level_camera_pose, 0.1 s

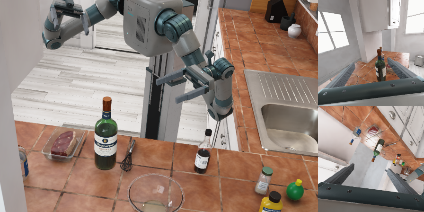R -323 611 1513, 32 32 -89, 87 28 41, 128. L 106 670 1152, -84 18 -51, -52 -1 85, 125. Camera 1005, 6 54 84, 99 -10 0
R419653628532532411587528541128 L526668538416518449448499585125

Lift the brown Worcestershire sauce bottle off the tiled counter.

R422653625535536413590512541128 L540672538415523452450499587124
